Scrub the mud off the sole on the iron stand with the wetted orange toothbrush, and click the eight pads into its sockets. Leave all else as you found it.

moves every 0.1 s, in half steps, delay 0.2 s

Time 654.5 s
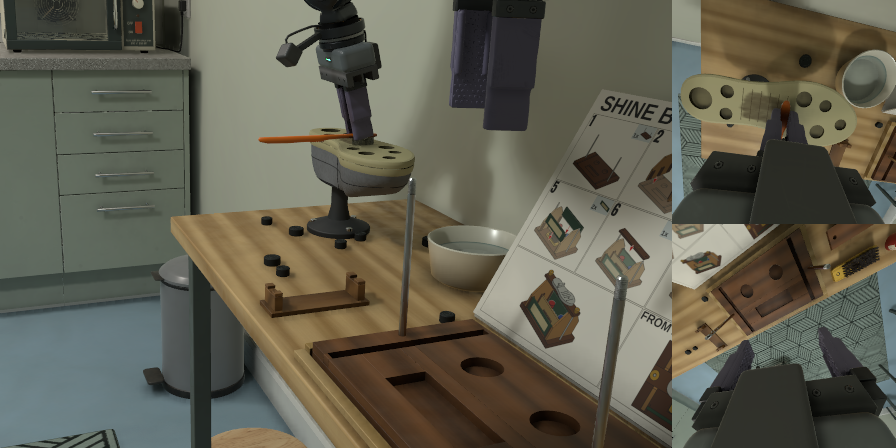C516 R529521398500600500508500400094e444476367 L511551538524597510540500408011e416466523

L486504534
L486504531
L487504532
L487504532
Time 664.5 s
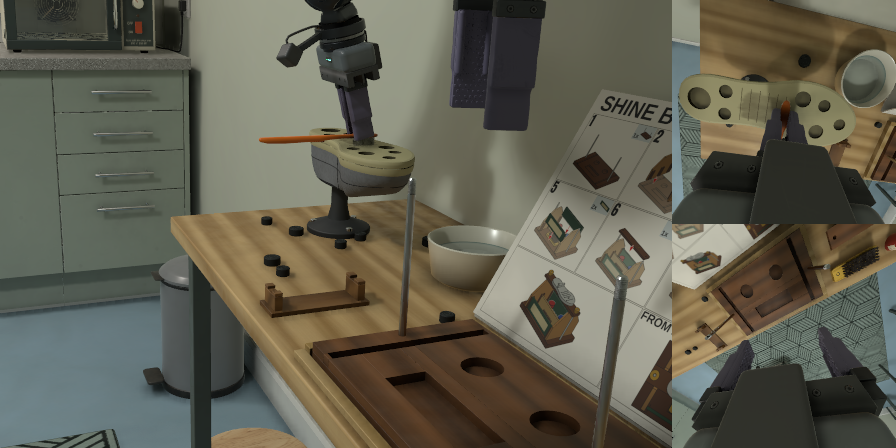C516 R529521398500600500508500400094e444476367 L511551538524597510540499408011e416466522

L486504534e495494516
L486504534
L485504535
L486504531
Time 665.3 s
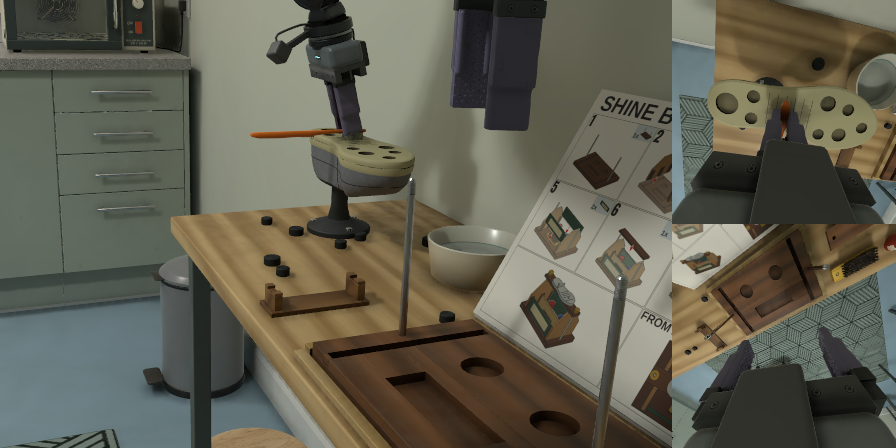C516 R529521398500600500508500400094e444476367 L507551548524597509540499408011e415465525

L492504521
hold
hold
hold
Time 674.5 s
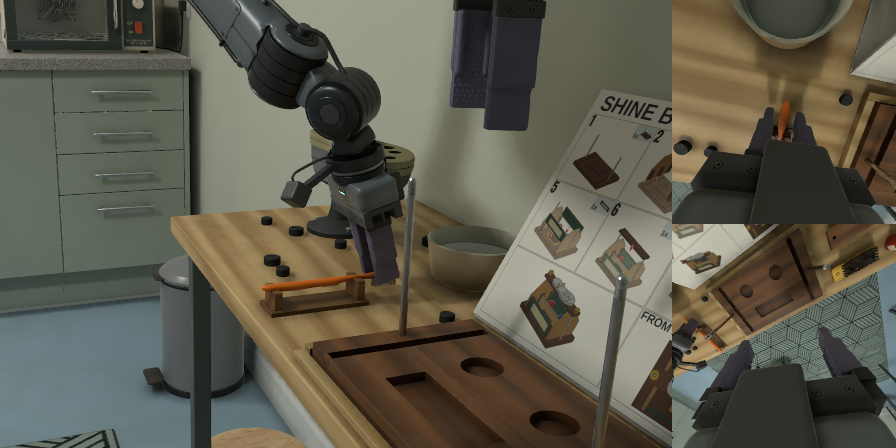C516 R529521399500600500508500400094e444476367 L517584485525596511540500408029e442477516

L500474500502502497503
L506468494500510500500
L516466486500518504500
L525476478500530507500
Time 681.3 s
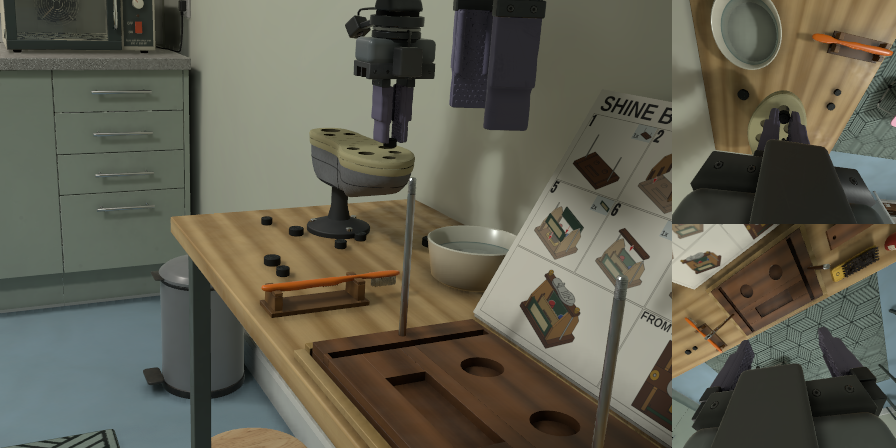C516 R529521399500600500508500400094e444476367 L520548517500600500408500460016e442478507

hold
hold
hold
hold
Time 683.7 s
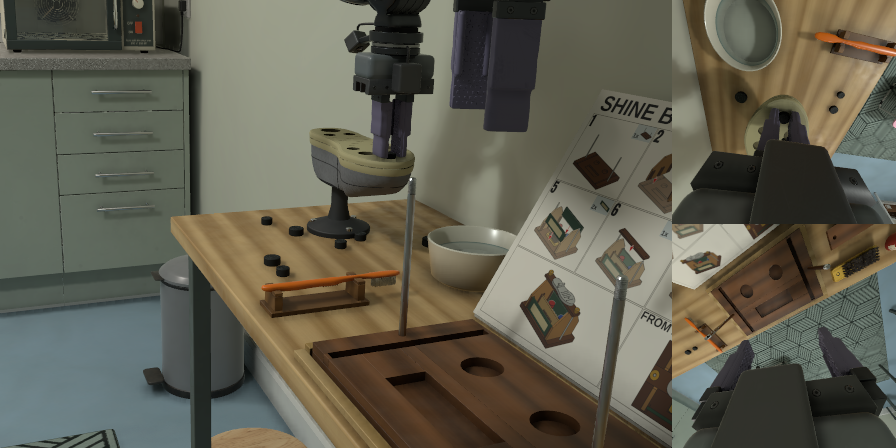C516 R529521399500600500508500400094e444477367 L520553517500600500408500460016e440477514

hold
hold
hold
hold
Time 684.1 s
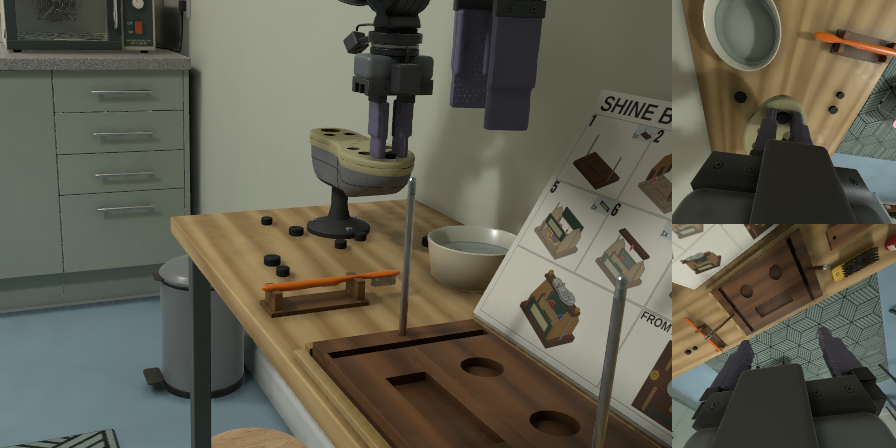C516 R529521398500600500508500400094e444476367 L520553517500600500408500460022e440477515

L497486498
L490476494500500500511
L471480487
L453488478
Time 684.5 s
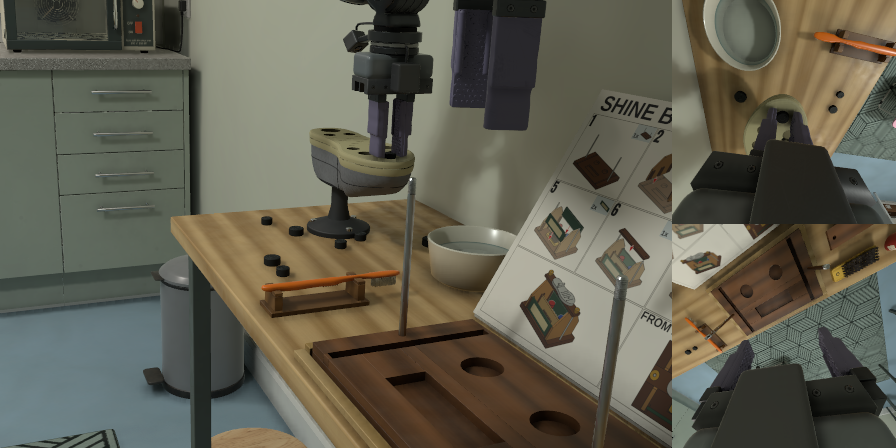C516 R529521399500600500508500400094e444476367 L519551517500600500408500460022e439477511

L428496468
L414502461
L408506459
L412512460
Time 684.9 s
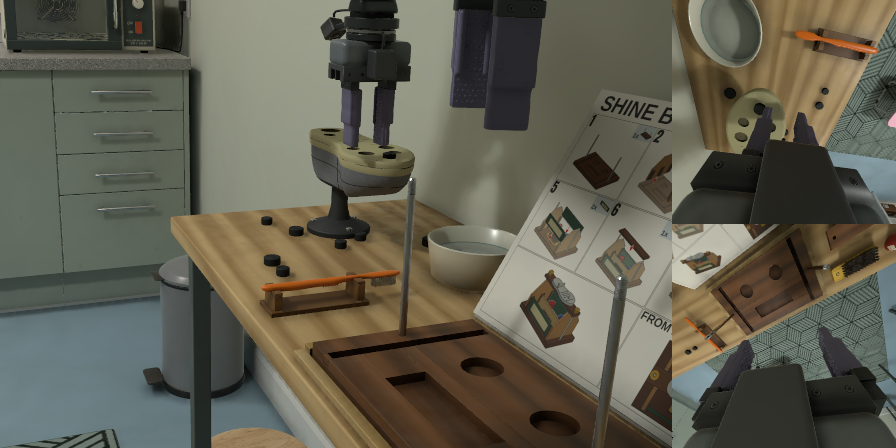C516 R529521398500600500508500400094e444476367 L507549511500600500408500460033e424473512

L429528463
L447550472
L469574486
L486592496
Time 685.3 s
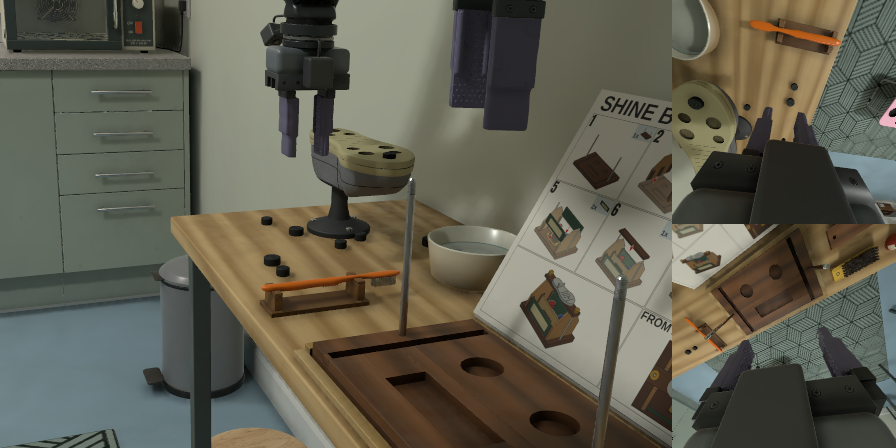C516 R529521399500600500508500400094e444476367 L489554502500600500408500460033e415463530

L497590501
L500580500
L500560500
L500540500
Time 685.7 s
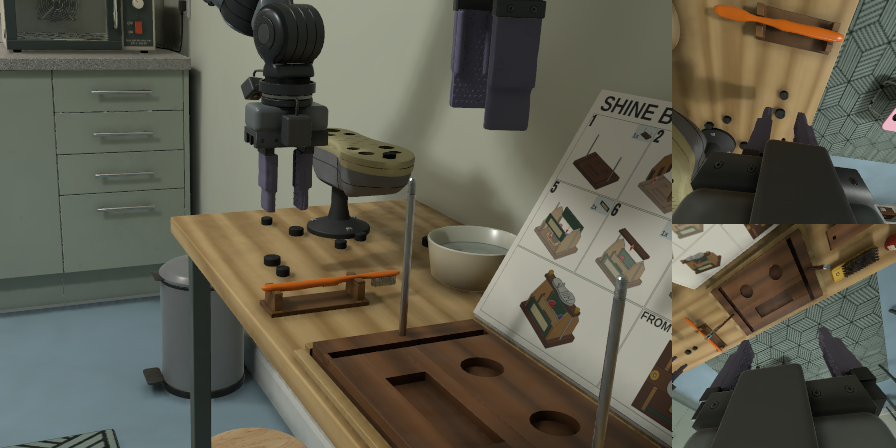C516 R529521398500600500508500400094e444476367 L486573501500600500408500460033e423465533

L500522500
L501512498
hold
hold
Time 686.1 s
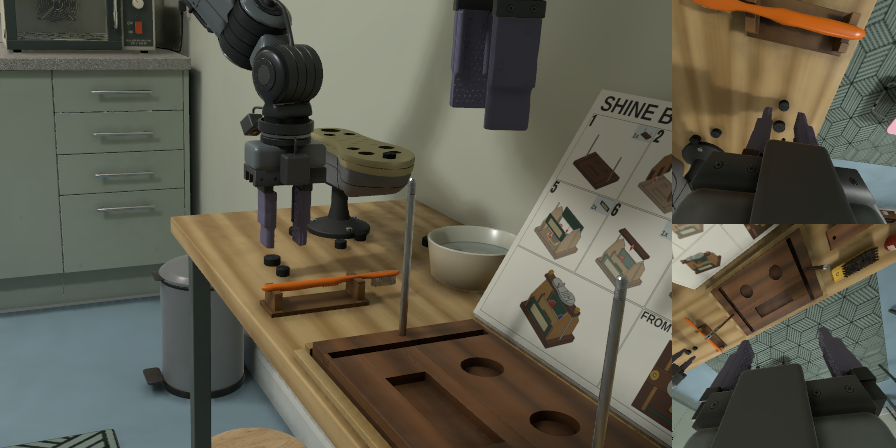C516 R529521399500600500509500400094e444476367 L486581501500600500408500460033e426467532

L500500500
hold
hold
L500508500
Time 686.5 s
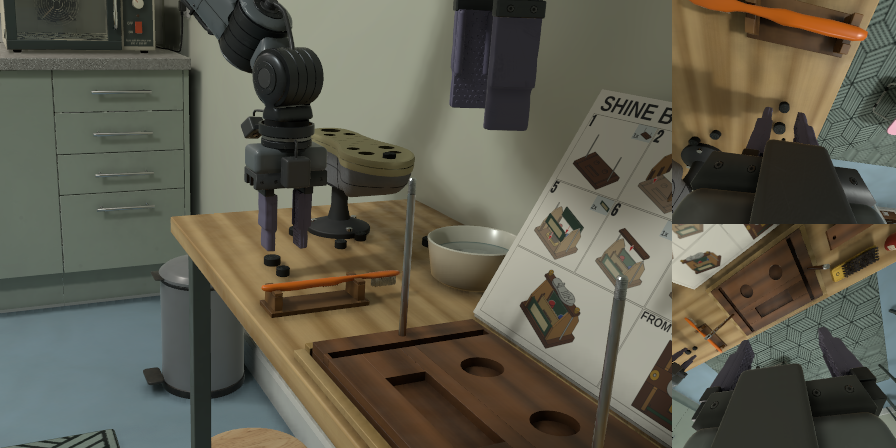C516 R529521399500600500508500400094e444476367 L486581501500600500408500460033e426467532

L500516500
L498524499
L498530499
L499528502
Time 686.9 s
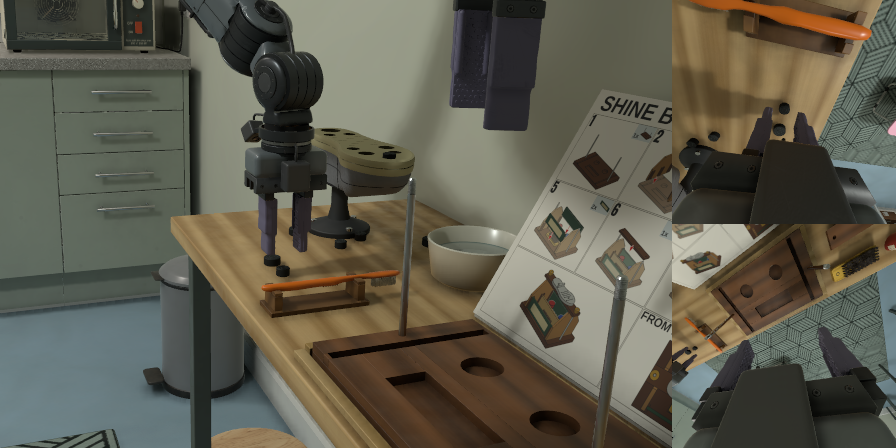C516 R529521399500600500508500400094e444476367 L486584501500600500408500460033e427468531

L499520502
L498510499
hold
L500500500
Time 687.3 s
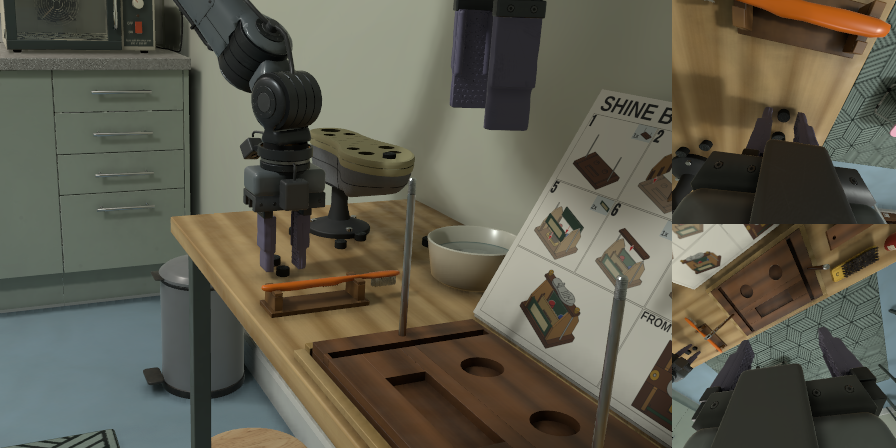C516 R529521399500600500508500400094e444476367 L486589501500600500408500460033e430470529

L499500502500500500467
hold
hold
hold
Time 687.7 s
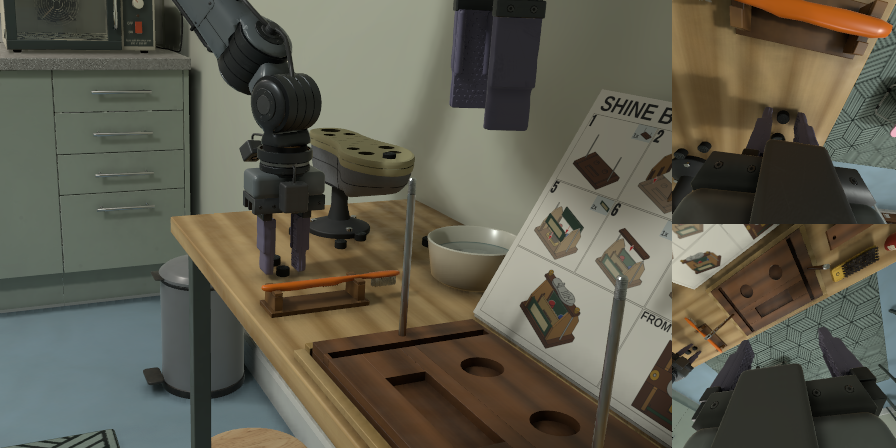C516 R529521399500600500508500400094e444476367 L486589501500600500408500460033e430470529

hold
hold
hold
hold
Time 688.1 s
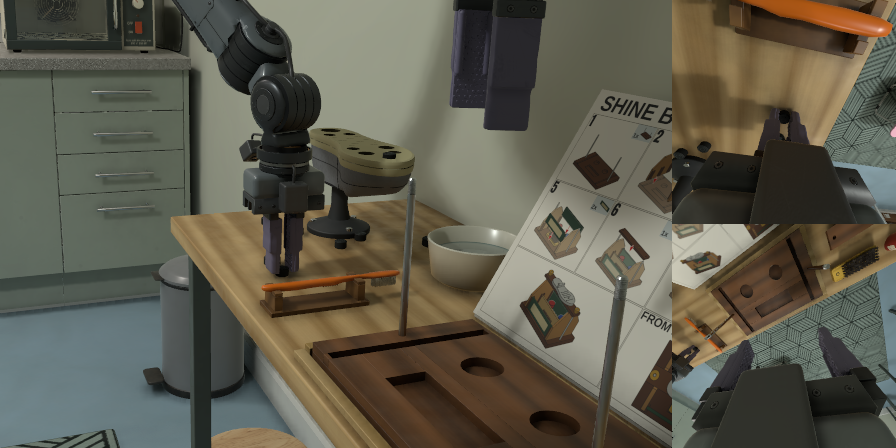C516 R529521399500600500508500400094e444476367 L486589501500600500408500460015e430470529

L500488500
L500472500
L502450501
L502434501e464480513
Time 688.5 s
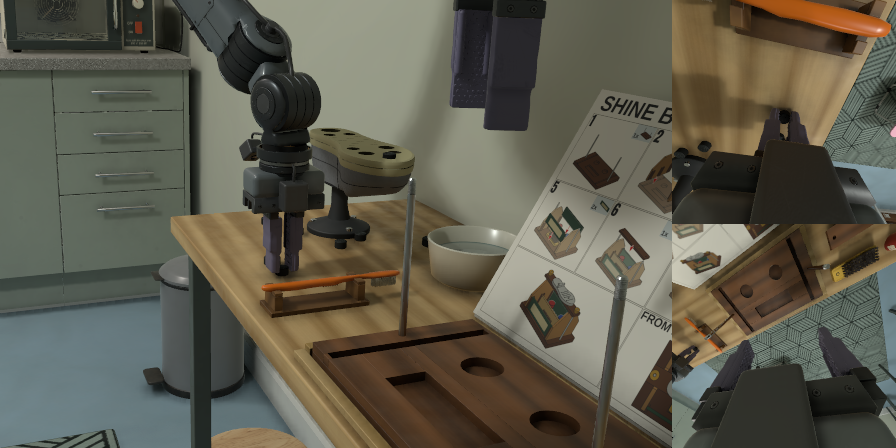C516 R529521398500600500508500400094e444476367 L486587501500600500408500460015e428469531

L502418501
L501406498
L502402501
L502404501
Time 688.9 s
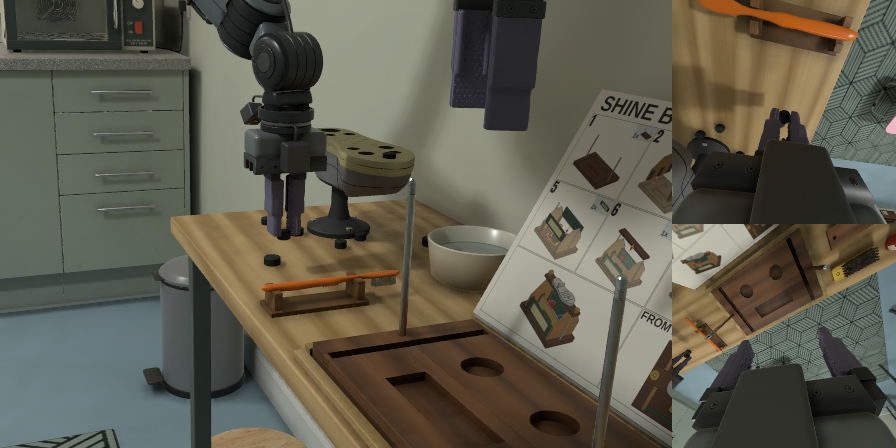C516 R529521398500600500508500400094e444476367 L486571501500600500408500460015e419464533

L509418505
L520436513
L538458526
L556478539e530546417
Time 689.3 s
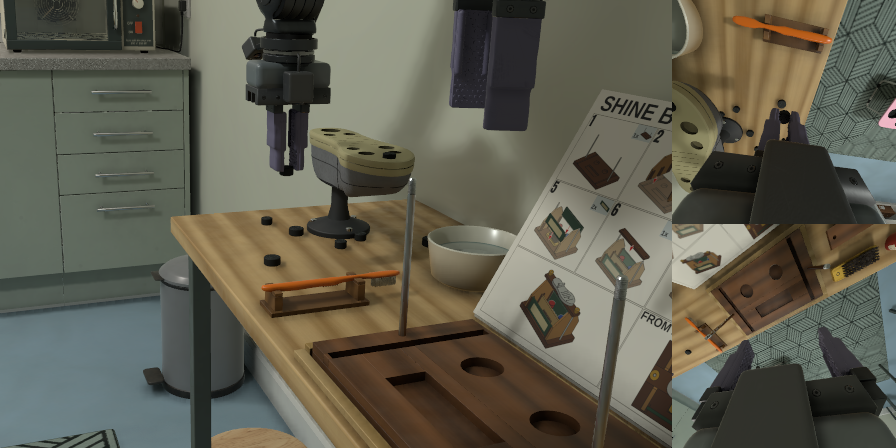C516 R529521399500600500508500400094e444476367 L489550503500600500408500460015e412463527

L570492550e560552422
L578498553e582550440
L581500555e595542457
L580500557e592534461
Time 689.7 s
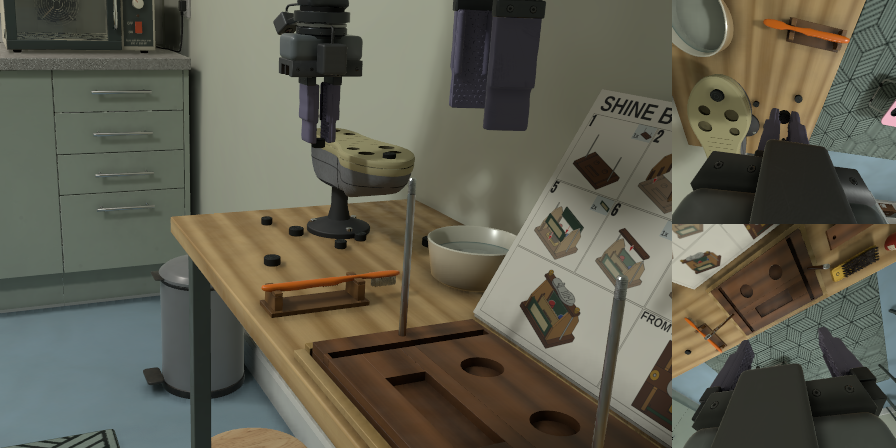C516 R529521398500600500508500400094e444476367 L501547512500600500408500460015e424473511

L572500551e578524466
L559500541e561514488
L542500531
L529502522
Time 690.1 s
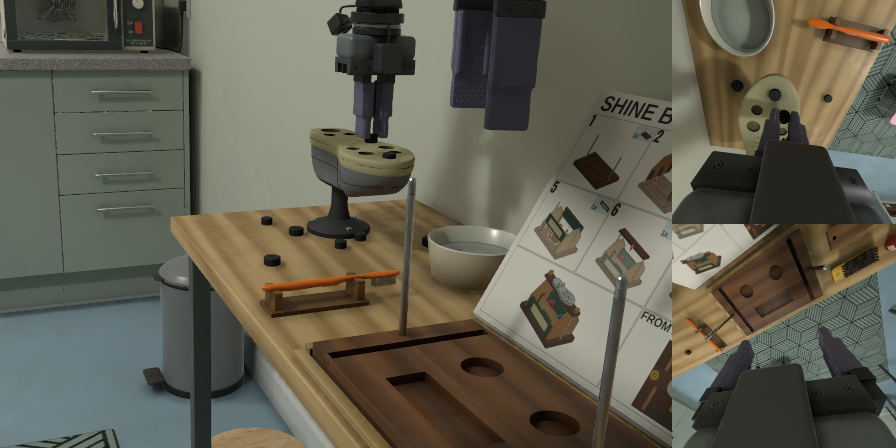C516 R529521398500600500508500400094e444476367 L517548523500600499408499460015e443479504

L513504510
L505506503
hold
hold
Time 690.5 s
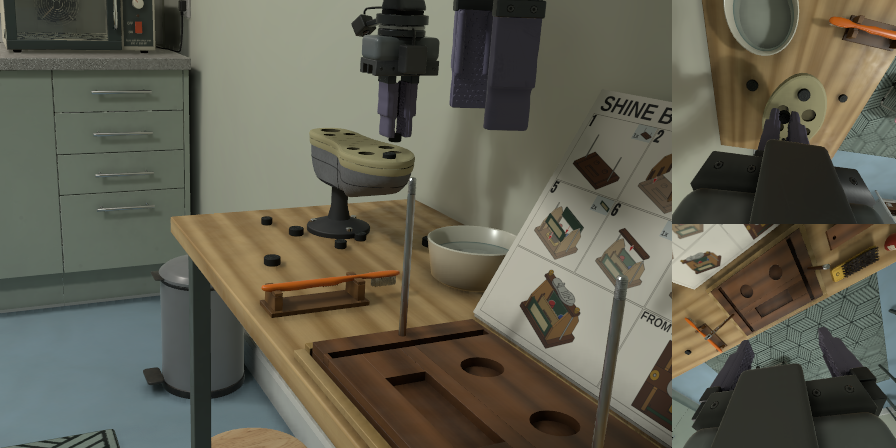C516 R529521399500600500508500400094e444476367 L523548527500600500408500460015e446479508

hold
hold
hold
hold
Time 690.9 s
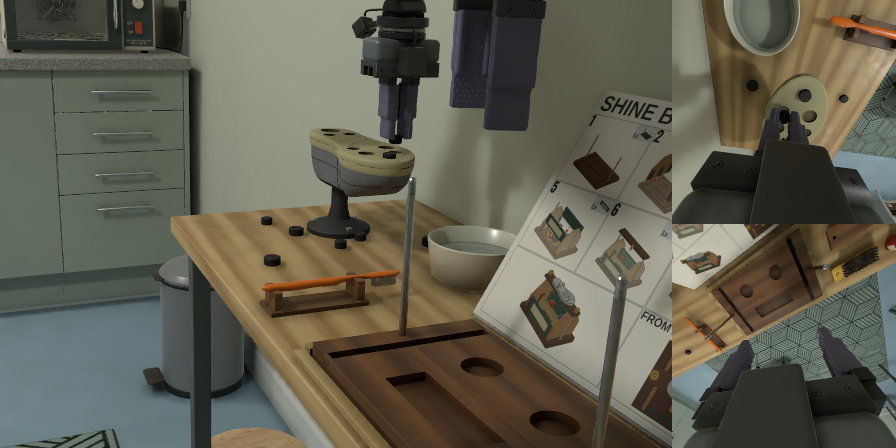C516 R529521399500600500508500400094e444476367 L523549527500600500408500460015e446479508

hold
L499508502
L499514502
L499514502
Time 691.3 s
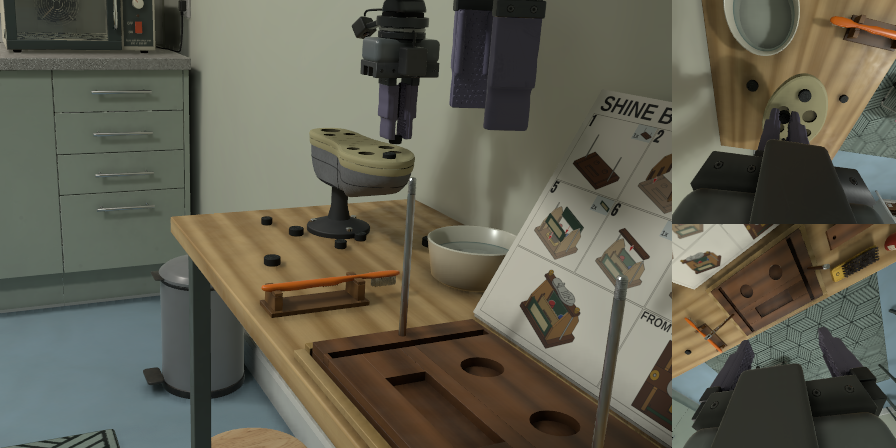C516 R529521398500600500508500400094e444476367 L523549527500600500408500460015e446478509

L500512500
L500512500
L500512500
hold
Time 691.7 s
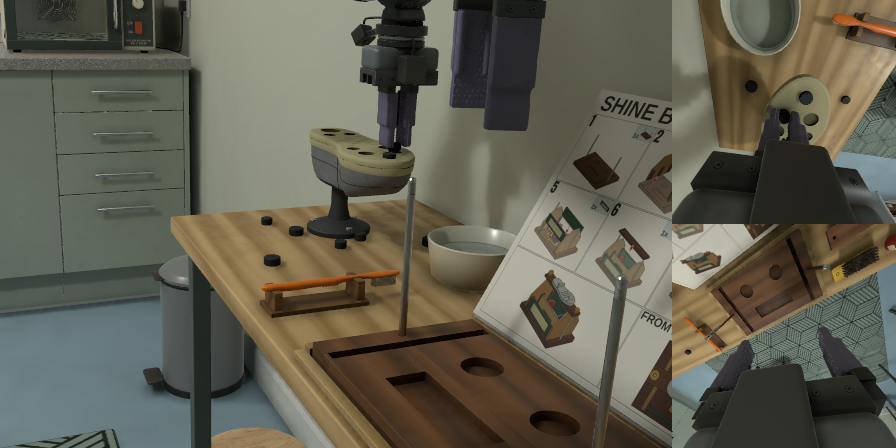C516 R529521399500600500508500400094e444476367 L523552527500600500408500460015e444478513

hold
hold
L498508499
L498514499
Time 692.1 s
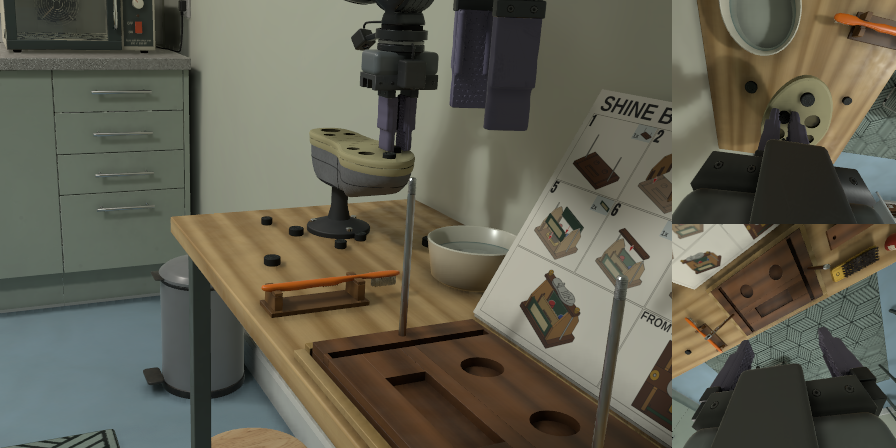C516 R529521399500600500508500400094e444476367 L523553527500600500408500460015e444478514

L498518499
L498520499
L498520499
hold
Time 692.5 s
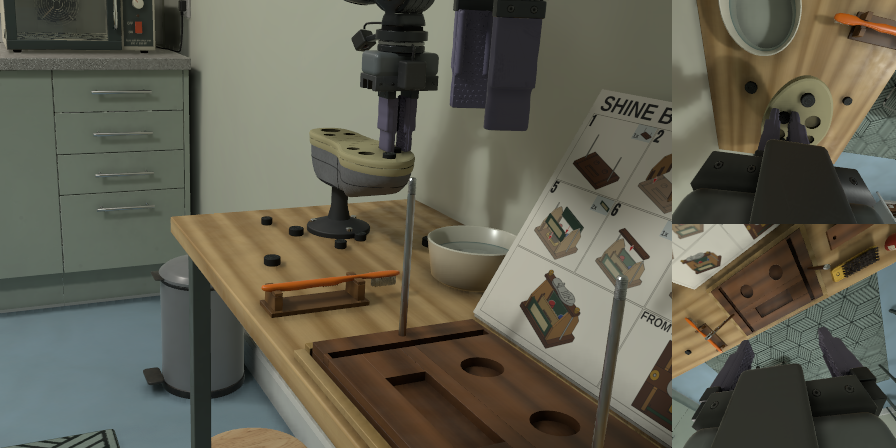C516 R529521399500600500508500400094e444476367 L523553527500600500408500460015e444477514

hold
L500512500
L500504500500500500510
L500502500500500500507
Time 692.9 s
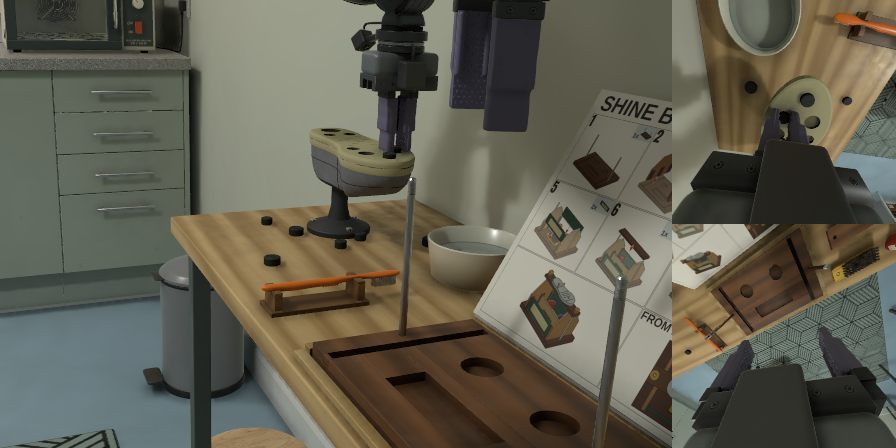C516 R529521399500600500508500400094e444476367 L523553527500600500408500460016e444478514

hold
hold
hold
hold
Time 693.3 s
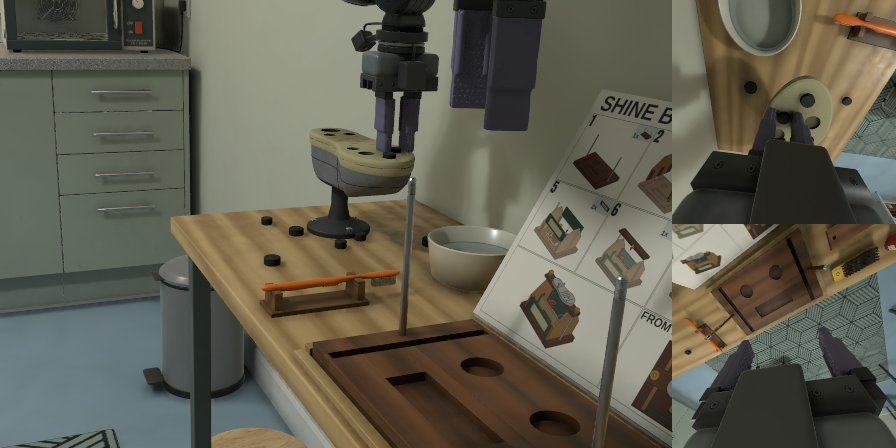C516 R529521399500600500508500400094e444477367 L523553527500600500408500460024e444478514

hold
hold
L497488498
L489476495500500500515
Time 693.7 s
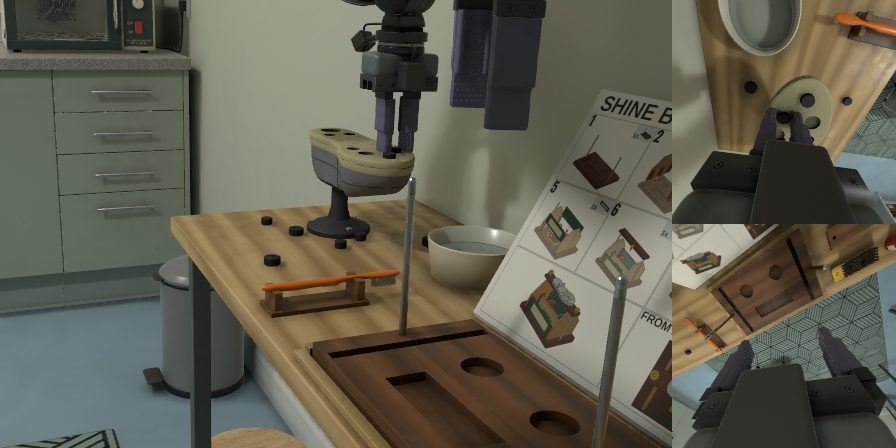C516 R529521399500600500508500400094e444476367 L523553527500600500408500460023e444478514

L473478490
L456488484
L433496475
L418500468
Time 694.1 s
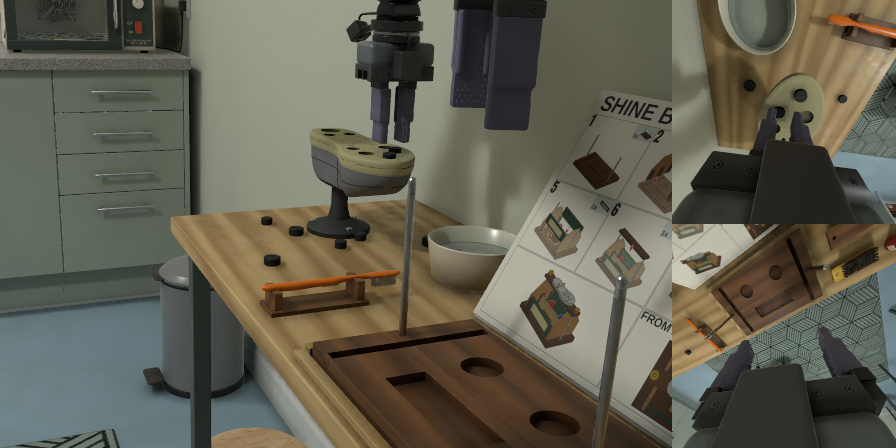C516 R529521398500600500508500400094e444476367 L519549526500600500408500460023e440478508

L408502467
L408504467
L411508466
L418518468
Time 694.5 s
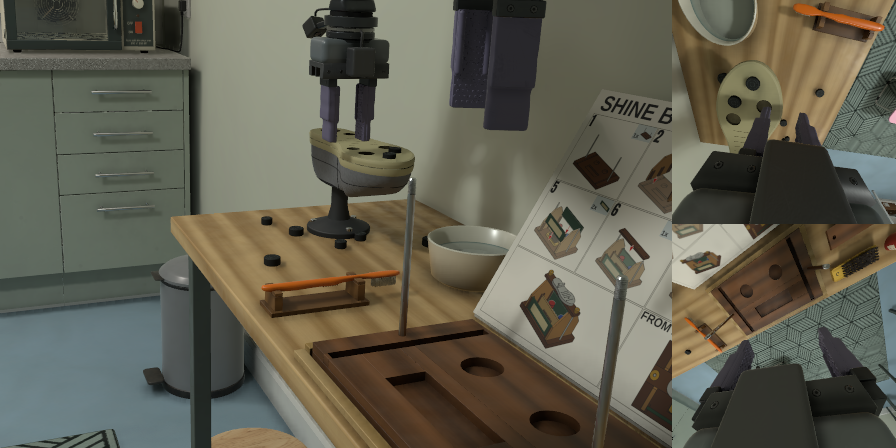C516 R529521398500600500508500400094e444476367 L500549519500600500408500460038e419471510

L438536476
L457556483
L477578491
L492590497e530512521
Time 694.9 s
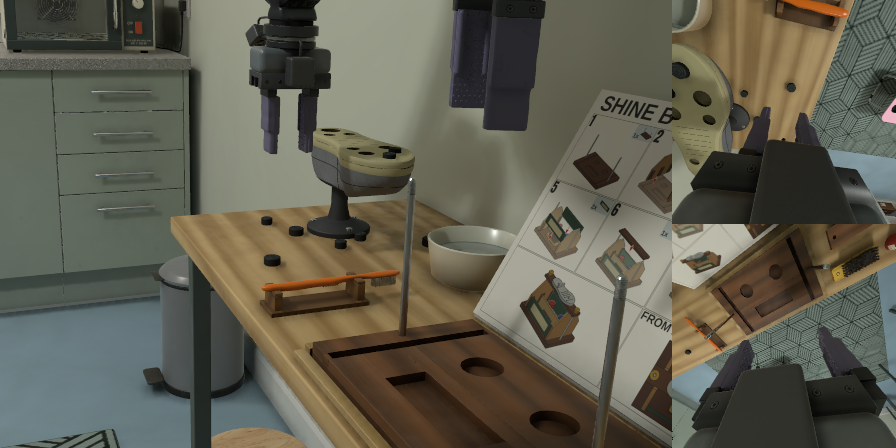C516 R529521399500600500508500400094e444476367 L483557512500600500408500460038e407460524

L500586500e535520505
L500574500e533520499
L501552503e524516499
L502534501
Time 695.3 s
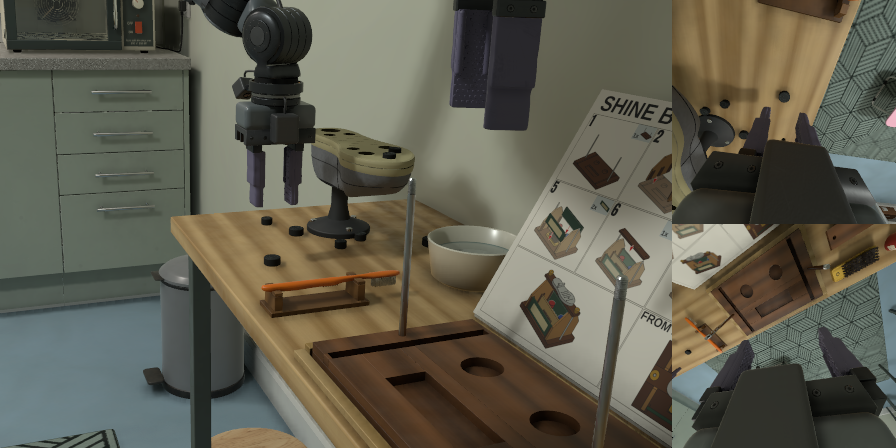C516 R529521398500600500508500400094e444476367 L482574511500600500408500460038e415464527

L501520498
L500510500
L500504500
L498502499
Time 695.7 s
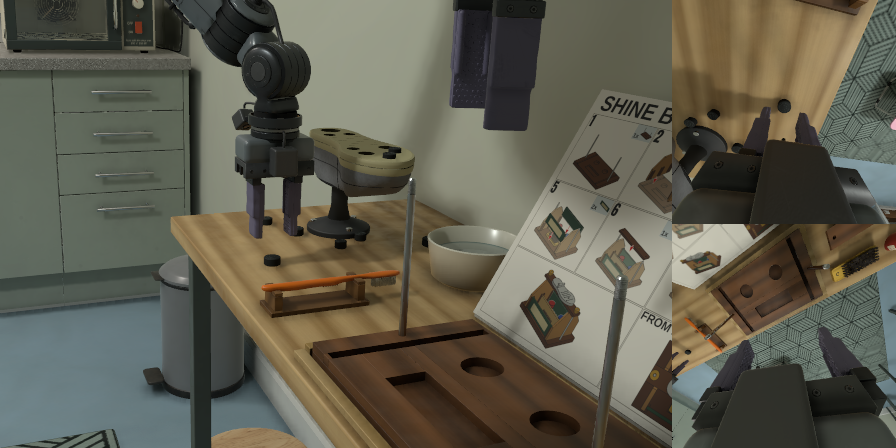C516 R529521398500600500509500400094e444477367 L482581512500600500408500460038e417466526

hold
hold
hold
L500508500
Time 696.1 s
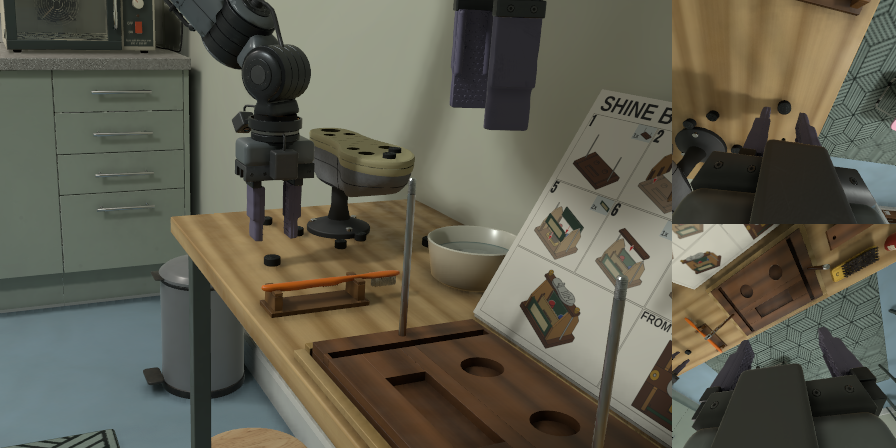C516 R529521399500600500508500400094e444477367 L482581512500600500408500460038e417466526

L500516500
L500524500
L500530500
L498528499
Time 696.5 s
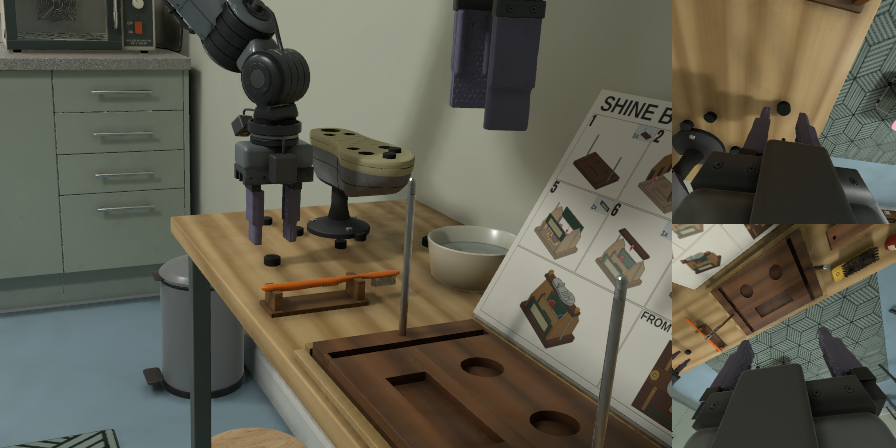C516 R529521399500600500508500400094e444477367 L482585512500600500408500460038e419467526

L498520499
L500510500
hold
L500500500
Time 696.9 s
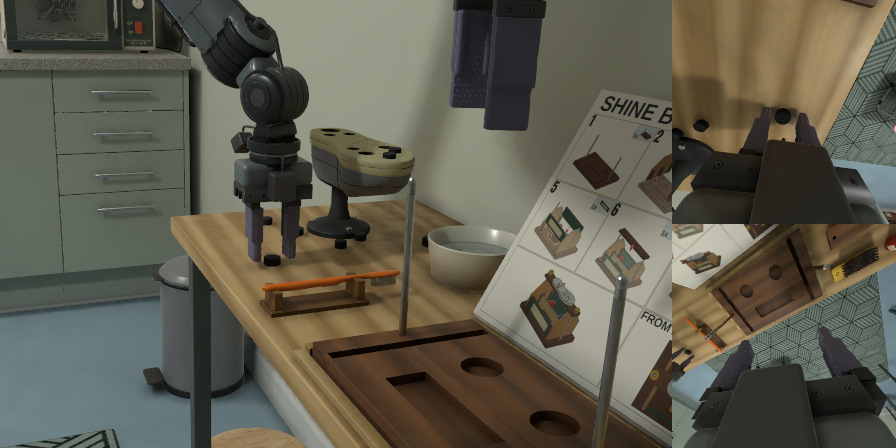C516 R529521399500600500508500400094e444477367 L482589512500600500408500460038e422468525

L500500500500500500462
hold
L500500500
hold
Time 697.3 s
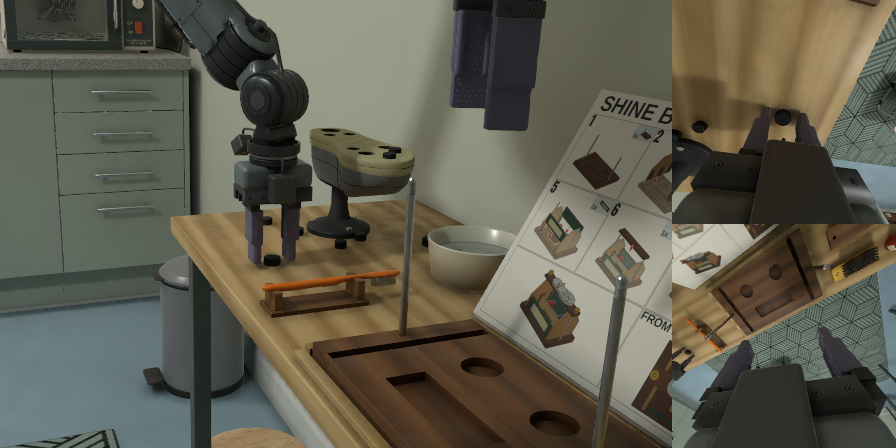C516 R529521399500600500508500400094e444477367 L482589511500600500408500460038e422469525

hold
hold
hold
hold
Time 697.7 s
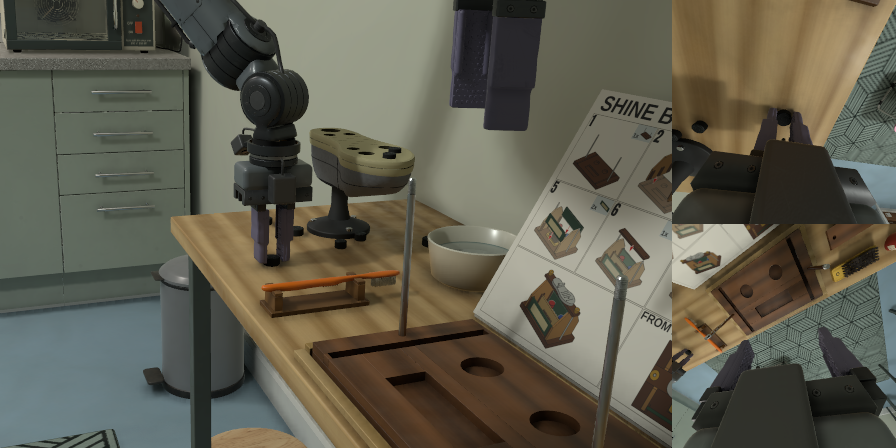C516 R529521399500600500508500400094e444477367 L482589511500600500408500460021e422468525

L500486500
L500470500
L499452502
L502434501
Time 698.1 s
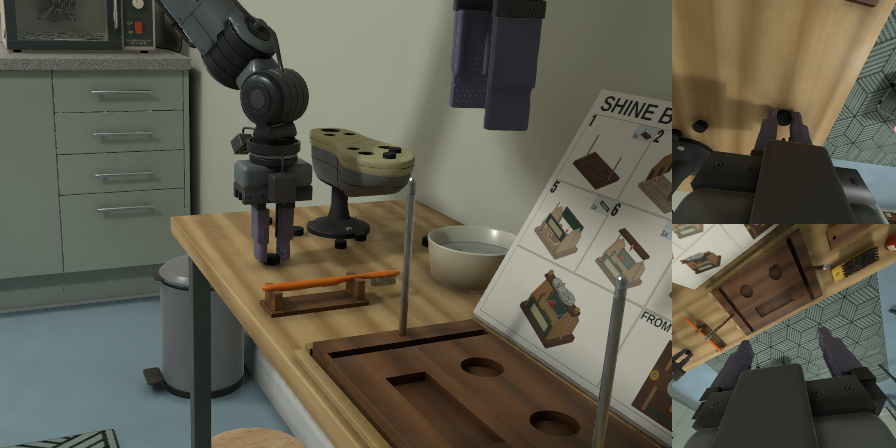C516 R529521398500600500508500400094e444477367 L482587511500600500408500460021e420467526

L502418501
L500406500e454472498
L500402500e453474485
L503406499e460484473
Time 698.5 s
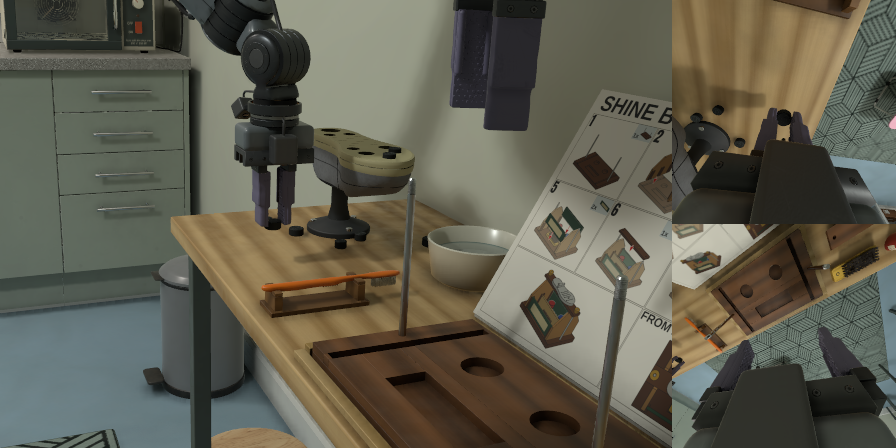C516 R529521399500600500508500400094e444476367 L482571512500600500408500460021e411462527

L510418506500496500500
L522436514500492500500
L541460525500484500500
L560478537500478500500
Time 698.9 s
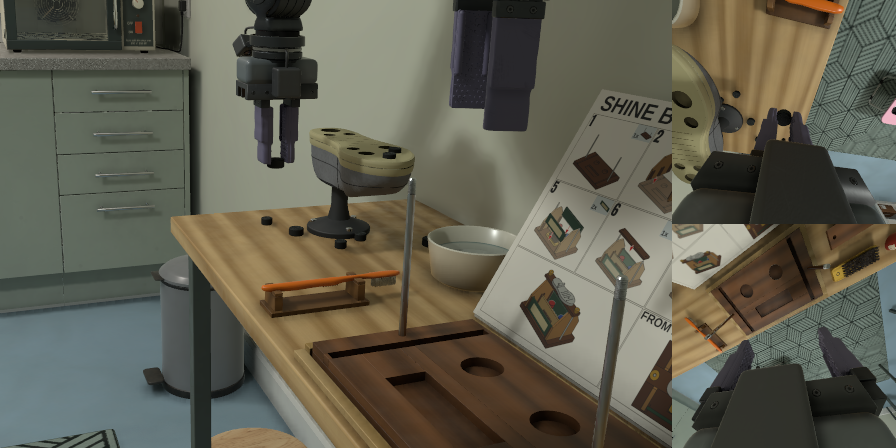C516 R529521399500600500508500400094e444476367 L483552513500600500409500458021e405461519

L573492545501472503500
L583498549501468503500
L587500549500466500500
L584500550500466500500
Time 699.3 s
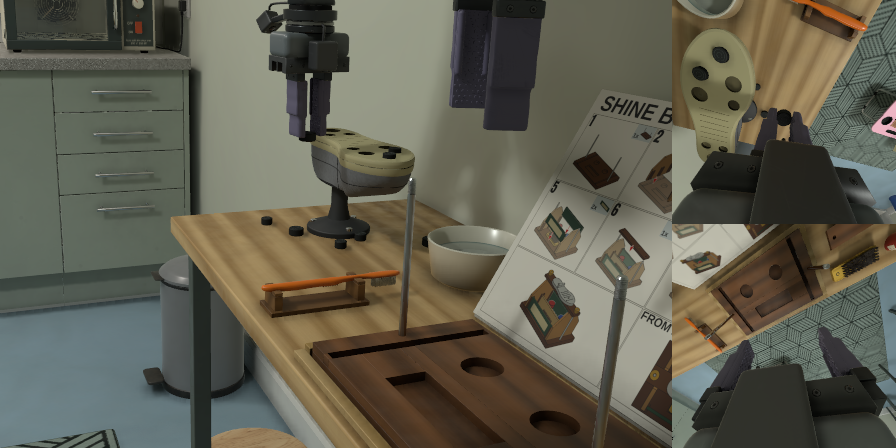C516 R529521399500600500508500400094e444476367 L497547521500600500418500442021e423474502

L572498547502470501500
L563498539503476499500
L546502528501482498500
L528502520500488500500
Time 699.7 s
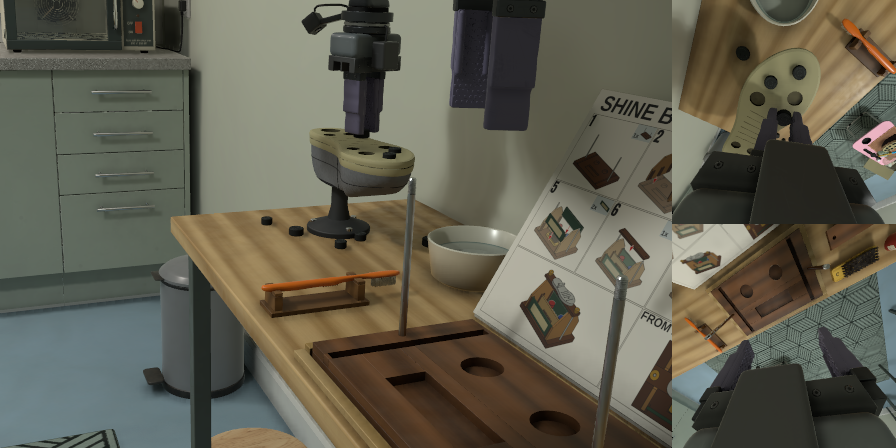C516 R529521398500600500509500400094e444476367 L515547532500600500435500424021e442479501

L514504508
L505506503
hold
L500502500
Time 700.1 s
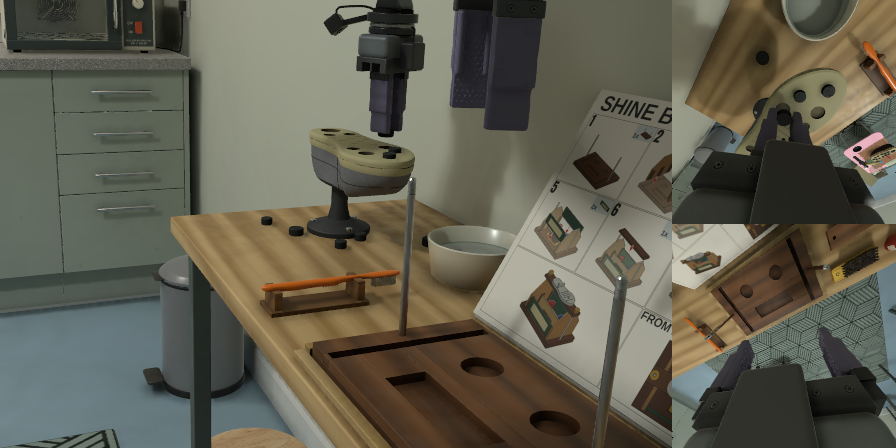C516 R529521399500600500508500400094e444476367 L520548535500600500440500420021e446479504

hold
hold
hold
hold
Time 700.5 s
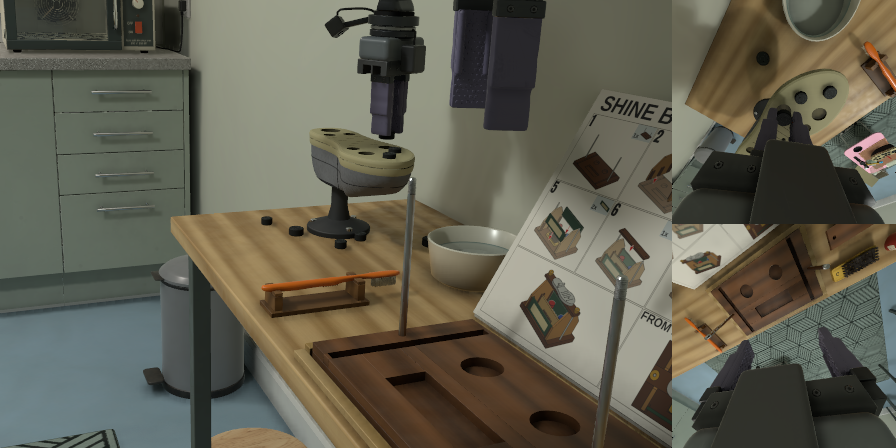C516 R529521399500600500508500400094e444476367 L520549535500600500440500420021e446479504

hold
L500508500
L500514500
L500514500
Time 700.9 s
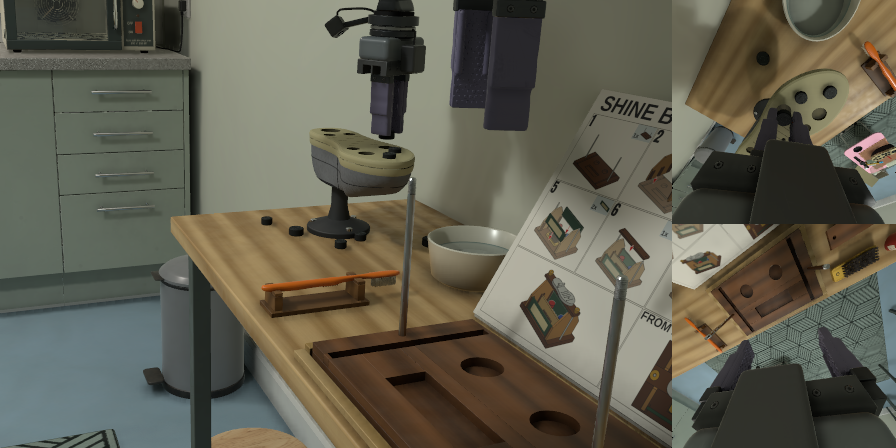C516 R529521398500600500508500400094e444476367 L520549535500600500440500420021e445479505

L500512500
L500512500
L500512500
hold
